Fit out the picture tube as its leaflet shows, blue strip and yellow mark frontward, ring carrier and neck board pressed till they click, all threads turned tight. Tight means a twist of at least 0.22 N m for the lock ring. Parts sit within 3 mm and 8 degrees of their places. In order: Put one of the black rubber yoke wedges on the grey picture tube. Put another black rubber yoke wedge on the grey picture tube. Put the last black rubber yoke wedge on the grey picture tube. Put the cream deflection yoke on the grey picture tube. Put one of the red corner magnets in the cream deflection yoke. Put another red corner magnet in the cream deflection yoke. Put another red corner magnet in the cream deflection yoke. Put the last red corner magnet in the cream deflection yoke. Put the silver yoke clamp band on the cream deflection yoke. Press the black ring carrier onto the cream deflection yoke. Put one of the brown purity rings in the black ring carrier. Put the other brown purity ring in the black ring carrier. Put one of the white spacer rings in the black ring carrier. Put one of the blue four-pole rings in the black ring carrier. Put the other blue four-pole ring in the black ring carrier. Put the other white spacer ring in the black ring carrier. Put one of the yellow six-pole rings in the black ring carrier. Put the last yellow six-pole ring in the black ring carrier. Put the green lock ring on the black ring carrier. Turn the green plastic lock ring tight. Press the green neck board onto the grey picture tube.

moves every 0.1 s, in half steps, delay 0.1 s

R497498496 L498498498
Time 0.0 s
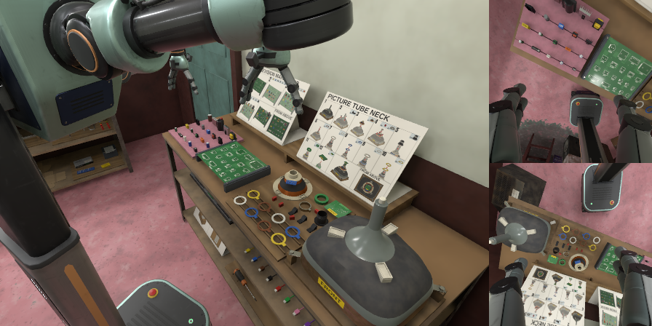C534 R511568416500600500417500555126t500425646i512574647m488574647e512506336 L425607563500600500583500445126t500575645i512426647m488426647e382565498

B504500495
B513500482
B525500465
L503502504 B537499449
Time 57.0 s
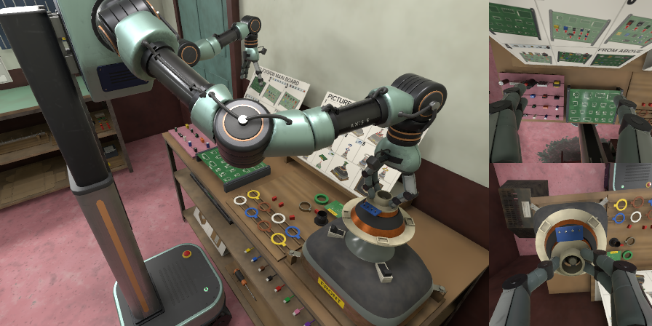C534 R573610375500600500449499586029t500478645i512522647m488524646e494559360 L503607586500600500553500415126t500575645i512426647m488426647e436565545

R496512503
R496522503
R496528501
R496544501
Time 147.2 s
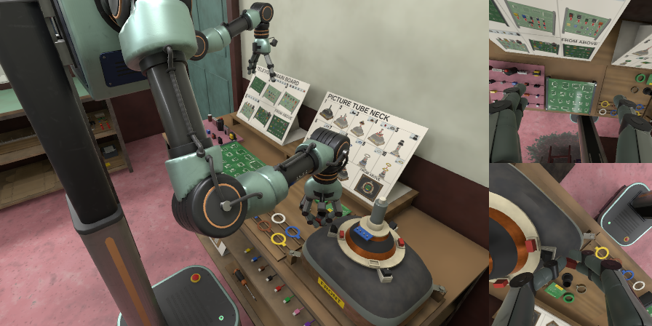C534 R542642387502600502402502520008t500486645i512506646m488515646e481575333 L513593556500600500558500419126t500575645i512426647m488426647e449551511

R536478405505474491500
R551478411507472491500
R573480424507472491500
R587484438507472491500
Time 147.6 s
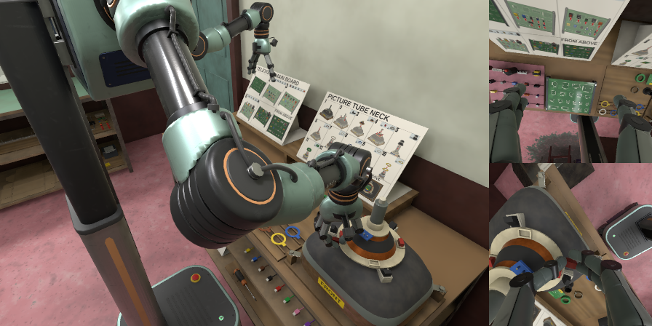C534 R550637366508599507400508500008t500486645i512506646m488515646e492548311 L513593556500600500558500419126t500575645i512426647m488426647e449551511

R583496459507476491500
R565506476505482493500
R539518490503488495500
R514526498
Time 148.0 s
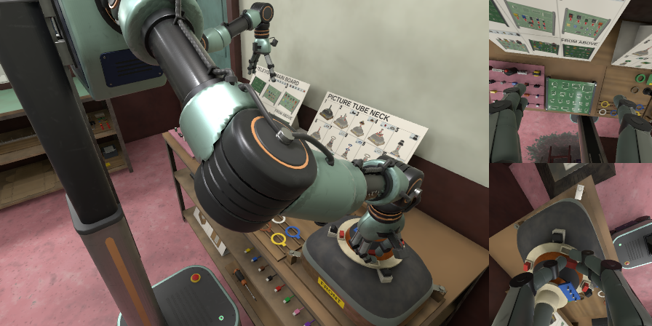C534 R567637357511598513402514483008t500486645i512506646m488515646e498545312 L513593556500600500558500419126t500575645i512426647m488426647e449551511

R498522502
hold
hold
hold
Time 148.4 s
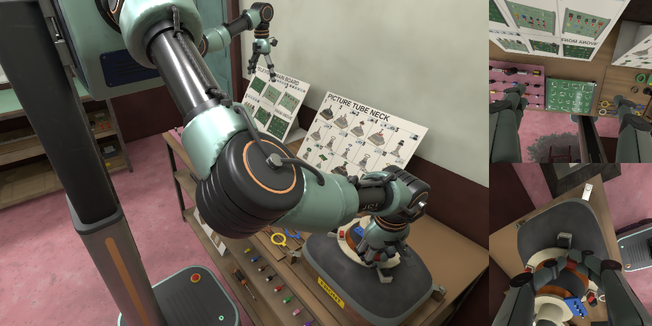C534 R569641357512598514403514481008t500486645i512506646m488515646e496551316 L513593556500600500558500419126t500575645i512426647m488426647e449551511

hold
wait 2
R494496503
hold
R496496501
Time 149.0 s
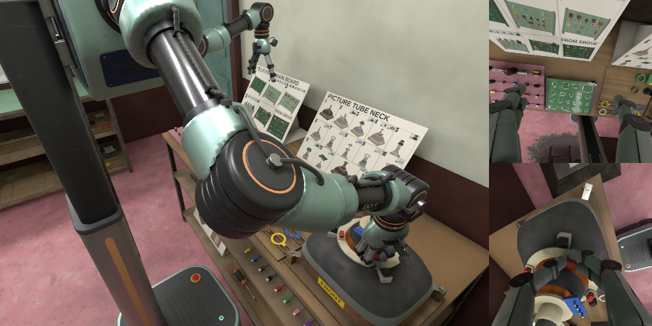C534 R569641357512598514403515481008t500486645i512506646m488515646e496551316 L513593556500600500558500419126t500575645i512426647m488426647e449551511

hold
hold
R497502496
R497504494
R497504496
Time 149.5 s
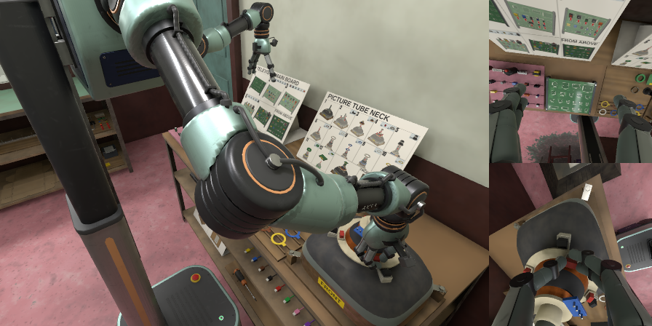C534 R569642357512598514403514481008t500486645i512506646m488515646e496551316 L513593556500600500558500419126t500575645i512426647m488426647e449551511

R496504499
R494502499
R494500499
hold
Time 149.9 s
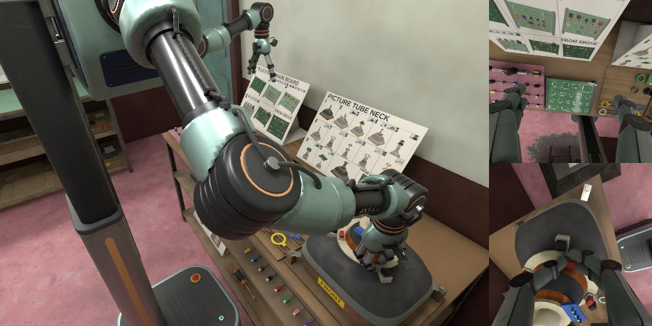C534 R568643356512598514403515481008t500486645i512506646m488515646e496552316 L513593556500600500558500419126t500575645i512426647m488426647e449551511

R496500501498502500500
R500500502489502510500
R503500504479500520500
R505500507472498527500
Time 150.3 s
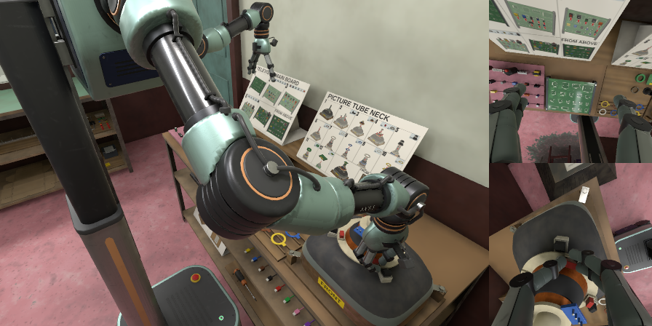C534 R569643356505600507402506481008t500485645i512506646m488515646e497558321 L513593556500600500558500419126t500575645i512426647m488426647e449551511

R507500509474500526500
R503500508485500519500
hold
hold
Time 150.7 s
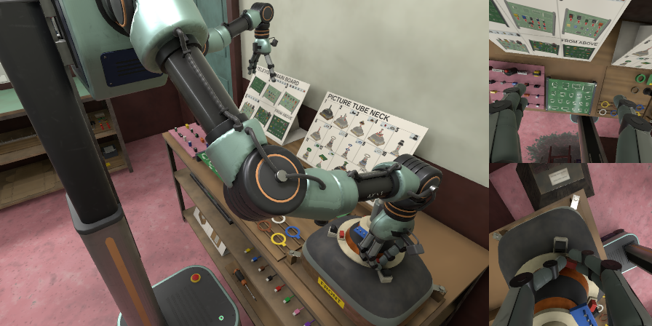C534 R570644357492600495402491481008t500485645i512506646m488515646e501565333 L513593557500600500558500419126t500575645i512426647m488426647e449551511

hold
hold
hold
hold
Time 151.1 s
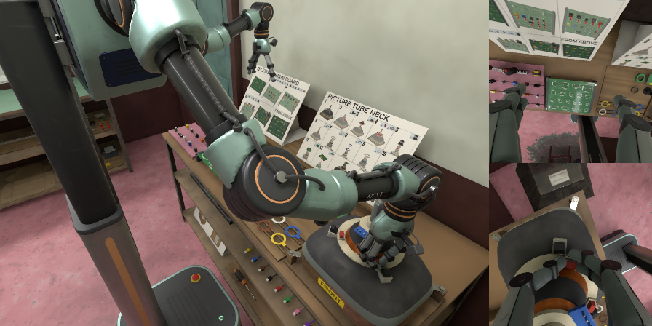C534 R569644357492600495402491481008t500485645i512506646m488515646e501565333 L513593556500600500558500419126t500575645i512426647m488426647e449551511

R498498502
hold
hold
hold
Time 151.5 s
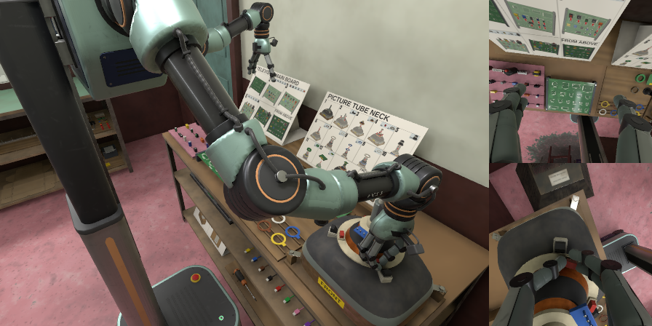C534 R569644357492600495402491481008t500485645i512506646m488515646e502565333 L513593556500600500558500419126t500575645i512426647m488426647e449551511

hold
Rt500501500m500498500
Rt500499500m500499500
Rt500498500i500502500m500501500
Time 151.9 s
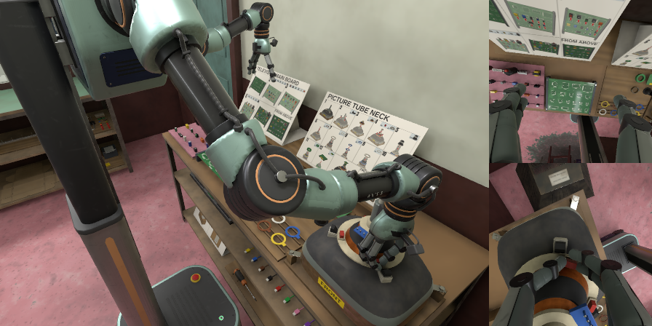C534 R569644357492600495402491481008t500485645i512506646m488515646e502565333 L513593556500600500558500419126t500575645i512426647m488426647e449551511

Rt500497500i500503500m500503500
Rt500496500i500505500m500504500
Rt500496500i500510500m500505500
Ri500511501m500503500
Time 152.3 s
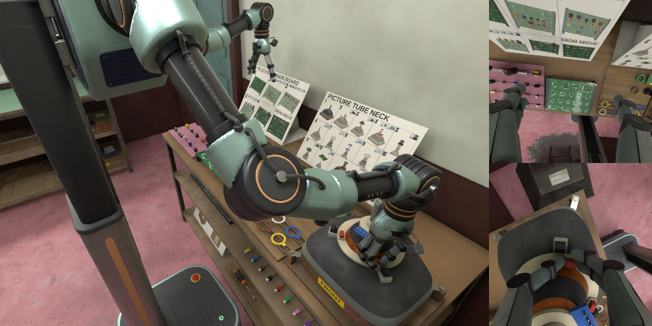C534 R569644357492600495402491481015t500481645i512509646m488518646e502565333 L513593556500600500558500419126t500575645i512426647m488426647e449551511

Rm500501500
Rm500499500
hold
hold
R498480500i500501500
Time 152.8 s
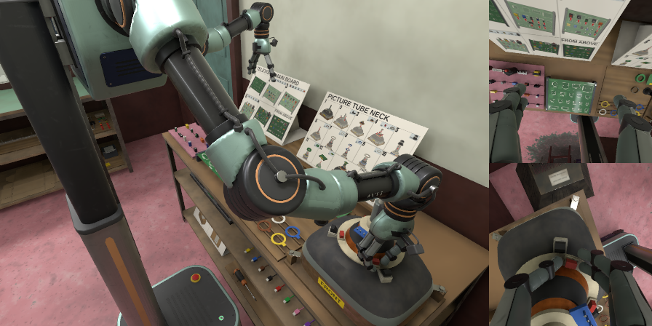C534 R569644357492600495402491481023t500480645i512519647m488520646e502565333 L513593556500600500558500419126t500575645i512426647m488426647e449551511

R496462501t500495500i500505500m500504500
R488440502t500487500i500513500m500513500
R473428506500502498500t500487500i500513500m500513500
R448430518502504498500
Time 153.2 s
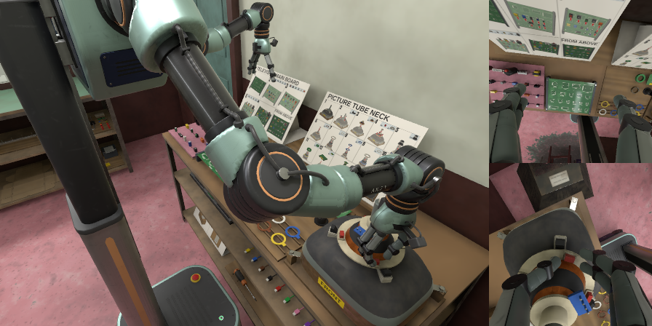C534 R569637358492600495402491481032t500474645i512524647m488524646e502562329 L513593556500600500558500419126t500575645i512426647m488426647e449551511

R426440534502504500500
R417464554502504500500i500502500
R420488571502506500500
R439510587502506500500
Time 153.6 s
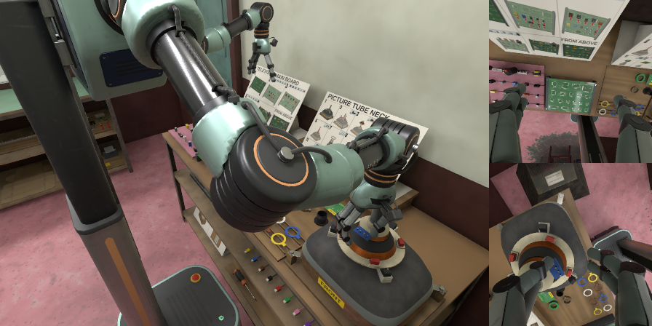C534 R554626366494600496402493484050t500466645i512533647m488533646e498553318 L513593556500600500558500419126t500575645i512426647m488426647e449551511

R458522596502504498500
R475534599502504498500
R485540600502504498500
R495542598502504498500
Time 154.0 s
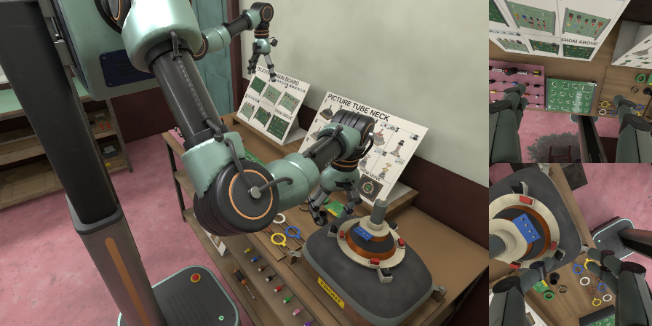C534 R547630384495600497401495487051t500466645i512533647m488533646e490571332 L513593556500600500558500419126t500575645i512426647m488426647e449551511

R499544597502504498500
R503548599502504498500
R505548596500504498500
R507548596499506496500
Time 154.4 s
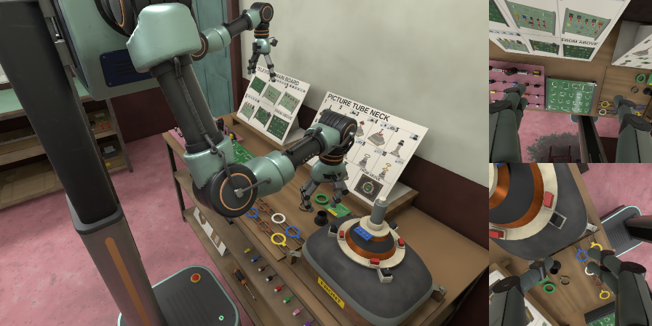C534 R547642407496600498401496490051t500466645i512533647m488533646e484585365 L513593556500600500558500419126t500575645i512426647m488426647e449551511

R507548596501506496500
R507546594501504496500
R507546594501504496500
R505548594501504496500
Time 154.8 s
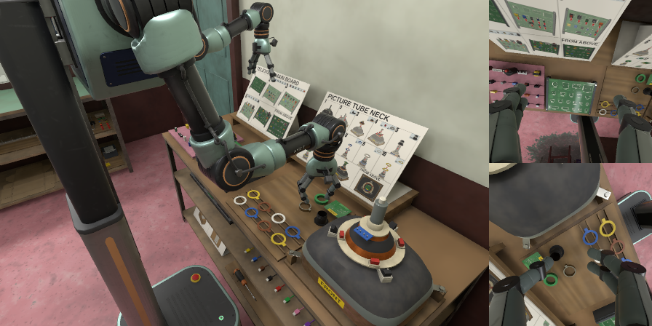C534 R549652427497600498400497493051t500466645i512533647m488533646e485585385 L513593557500600500558500419126t500575645i512426647m488426647e449551511

R502546591501504496500
R500536575
R500524553
R500512524502500500500
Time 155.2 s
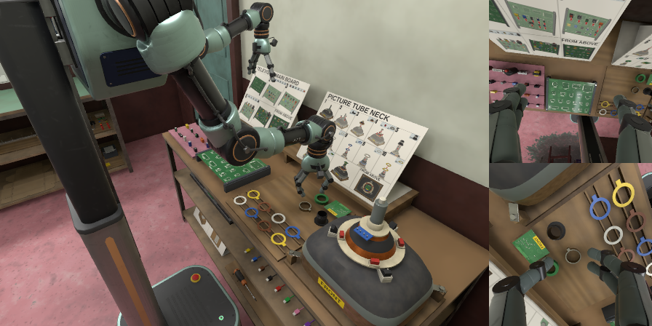C534 R550661443499600499400499496051t500466645i512533647m488533646e488581397 L513593557500600500558500419126t500575645i512426647m488426647e449551511

R499502506
hold
hold
hold
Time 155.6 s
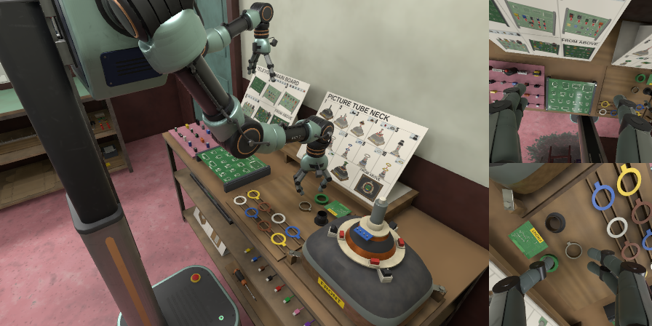C534 R550662447499600499400499496051t500466645i512533647m488533646e490580400 L513593557500600500558500419126t500575645i512426647m488426647e449551511

hold
R500498498
R499498496
R499498496
hold
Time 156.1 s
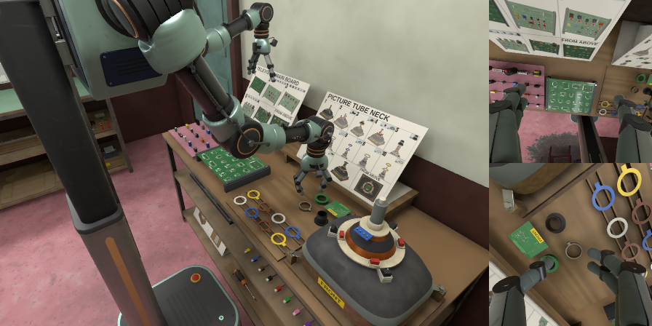C534 R550662447499600499400499496051t500466645i512533647m488533646e490580400 L513593557500600500558500419126t500575645i512426647m488426647e449551511

hold
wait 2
B501502500
hold
hold
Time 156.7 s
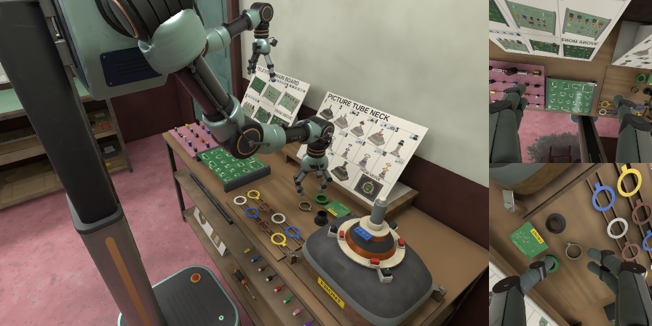C534 R550662446499600500400499496051t500466645i512533647m488533646e490580400 L513593557500600500558500419126t500575645i512426647m488426647e449551511

hold
hold
hold
hold
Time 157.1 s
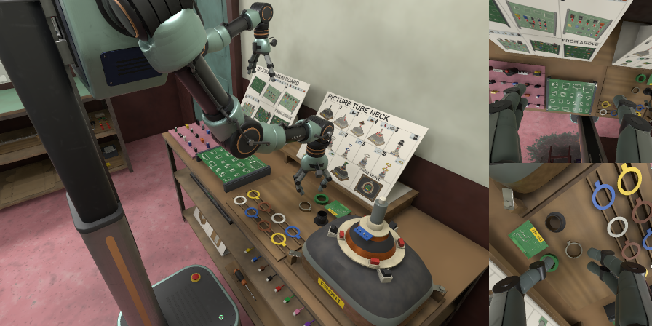C534 R550662447499600499400499496051t500466645i512533647m488533646e490580400 L513593557500600500558500419126t500575645i512426647m488426647e449551512

hold
hold
R498502498 L498502498
R498514498e505514503 L498514498e502512502
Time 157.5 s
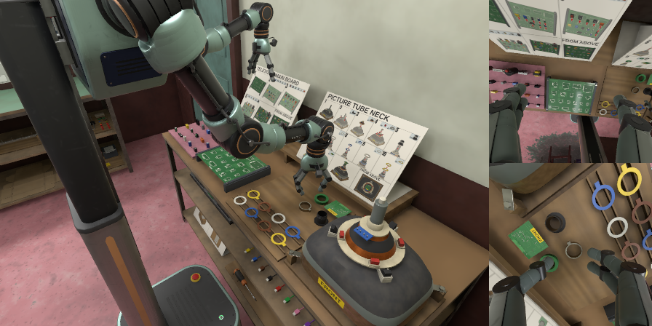C534 R550662447499600499400499496051t500466645i512533647m488533646e490580400 L513593557500600500558500419126t500575645i512426647m488426647e449551512

R500530498e505532503 L497530496e502528502
R500538498e504542501 L498538498e502538502
R500532500e504536501 L498532498e502532502
R498520498e503522504 L498520498e502520502
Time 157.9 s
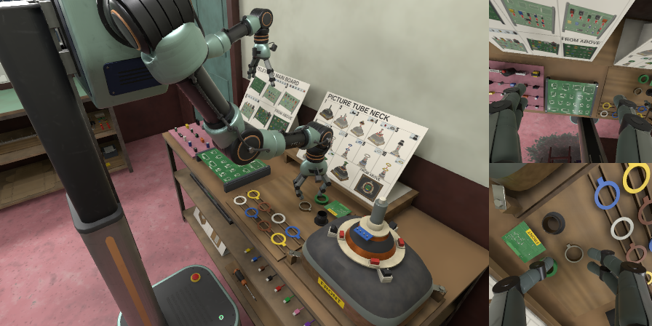C534 R550668447499600499400499496051t500466645i512533647m488533646e490585401 L513599557500600500558500419126t500575645i512426647m488426647e449557512

hold
hold
hold
hold
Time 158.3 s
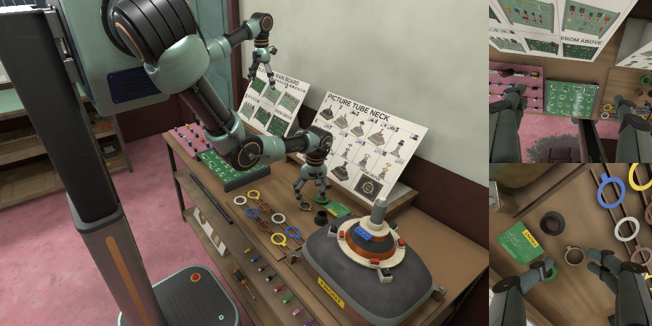C534 R550671447499600499400499496051t500466645i512533647m488533646e490589400 L513602557500600500558500419126t500575645i512426647m488426647e449560512

hold
R496510511
R489520522500502498500
R488522524502502498500
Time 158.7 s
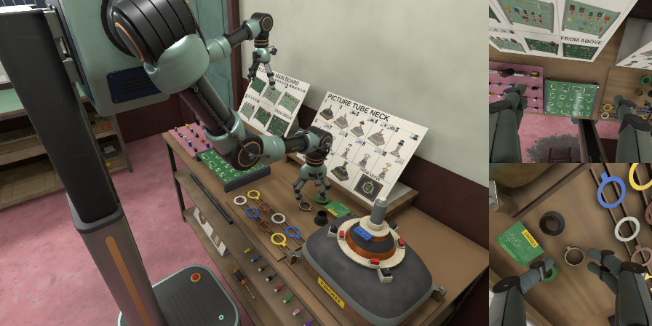C534 R550672447499600499400499496051t500466645i512533647m488533646e490588401 L513602557500600500558500419126t500575645i512426647m488426647e449560512

R489518520
R494512511
hold
R498498498500502500500
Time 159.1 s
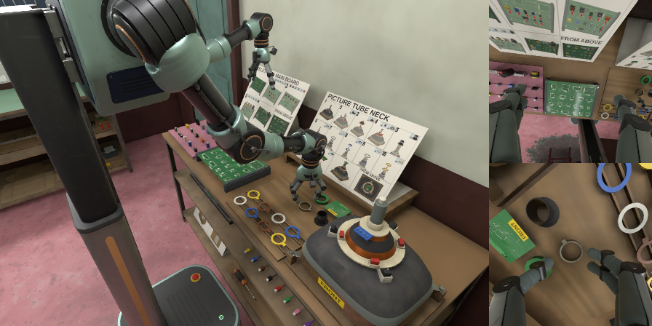C534 R548676452500600500400500496051t500466645i512533647m488533646e491586405 L513602557500600500558500419126t500575645i512426647m488426647e449560512

hold
R498498498
hold
R500502498
R500520498500502500500
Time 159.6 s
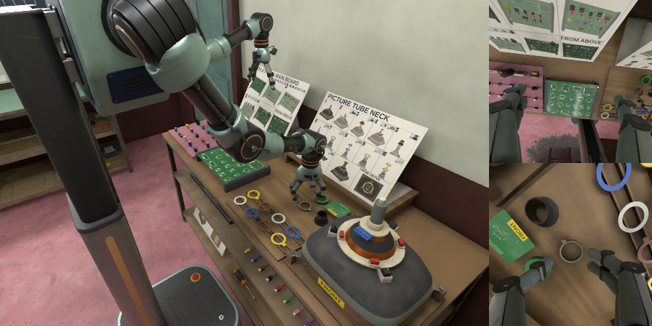C534 R548676452500600500400500497051t500466645i512533647m488533646e491586405 L513602557500600500558500419126t500575645i512426647m488426647e449560512

R498538498500504500500 L498498498
R498540498
R498532498
R500516498
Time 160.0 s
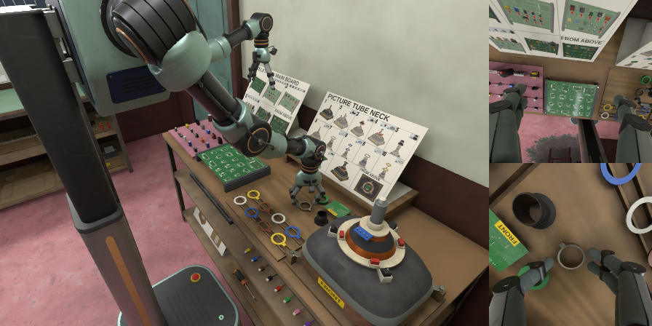C534 R548683452500600500400500499051t500466645i512533647m488533646e496583408 L513602557500600500558500419126t500575645i512426647m488426647e449560512

hold
hold
Rt500504500i500496500m500496500
Ri500495500m500495500
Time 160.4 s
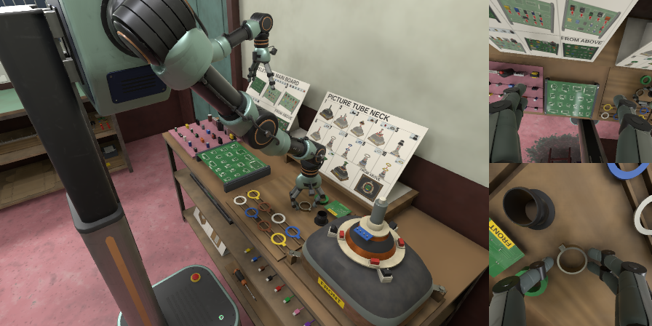C534 R548686452500600500400500499051t500466645i512534647m488533646e500580410 L513602557500600500558500419126t500575645i512426647m488426647e449560512

Rt500504500
Rt500504500i500495500m500495500
Rt500504500i500495500m500495500
Rt500504500i500495500m500495500
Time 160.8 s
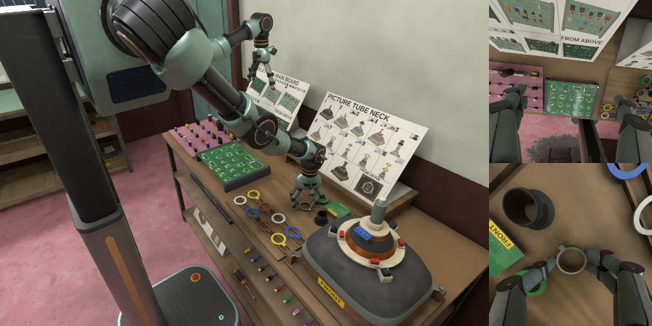C534 R548686452499600500400499499043t500470645i512531647m488528646e500580410 L513602557500600500558500419126t500575645i512426647m488426647e449560512

Rt500499500i500495500m500501500
Ri500495500
Rt500503499i500498499m500497499
Rt500507499i500495499m500494499
